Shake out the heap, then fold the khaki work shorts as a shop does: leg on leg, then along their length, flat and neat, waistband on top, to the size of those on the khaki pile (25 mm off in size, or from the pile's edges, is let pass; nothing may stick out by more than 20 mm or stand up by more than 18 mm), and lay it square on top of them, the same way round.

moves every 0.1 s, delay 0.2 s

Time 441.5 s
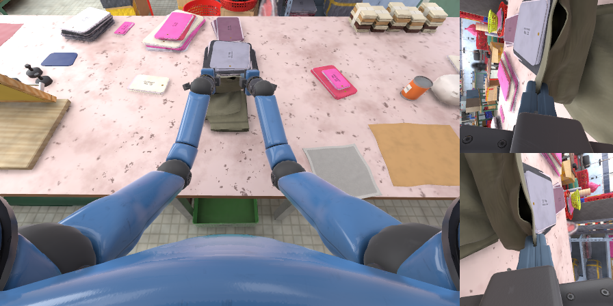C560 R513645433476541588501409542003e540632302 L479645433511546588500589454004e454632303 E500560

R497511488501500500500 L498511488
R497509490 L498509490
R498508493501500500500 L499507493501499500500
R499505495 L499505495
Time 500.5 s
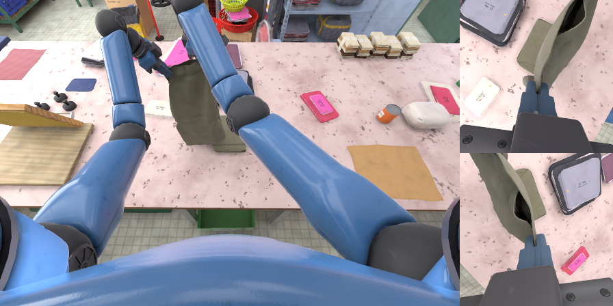C560 R474611408503593536519464591003e508587322 L439622409540587529531517406005e429610323 E500560

R508506502502500500500 L507506501502500500500
R508505502 L508504502
R509504502501500500500 L509504503501499500500
R510504503502500500500 L510503503502499501500
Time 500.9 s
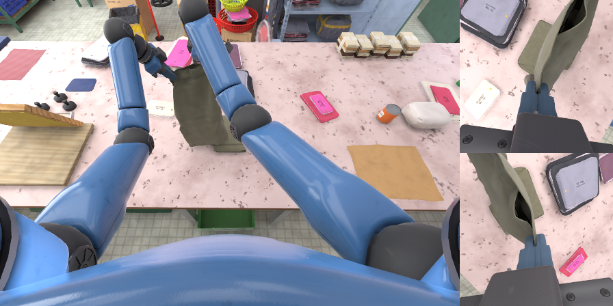C560 R477615409503592538519462591003e510592322 L442626410539586531531519407005e430612321 E500560

R511504504 L511503503
R512502504501499500500 L512502504501500500500
R511502503501499500500 L512502504502500500500
R510503503502500500500 L510502504
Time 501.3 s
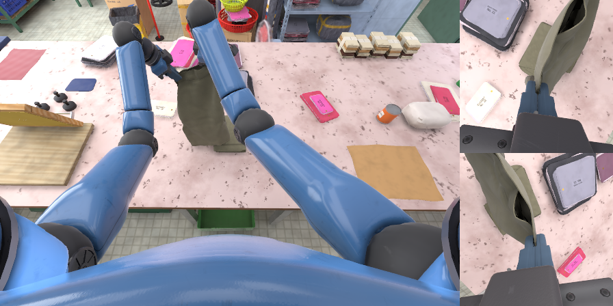C560 R482617411503592539519461590003e513595322 L447628412538586533532521408005e433613321 E500560

R510502504502500500500 L509501504502499500500
R511502504502499501500 L510501504
R510502504502499501500 L510502504502500500500
R510502504502500500500 L510501504502500500500
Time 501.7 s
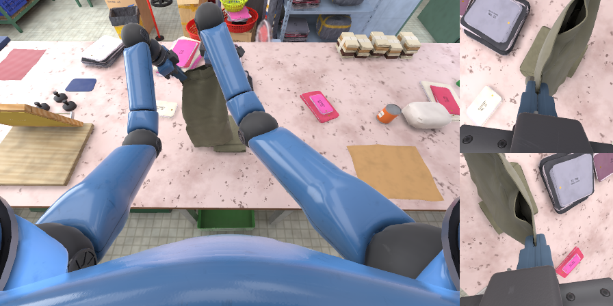C560 R487618413502591542518459589003e515598322 L452629414538586535532523408005e436614321 E500560

R511501504502500500500 L510501504502499501500
R510501504 L510501504
R508501503502499500500 L509500503502500500500
R506500502 L505499503
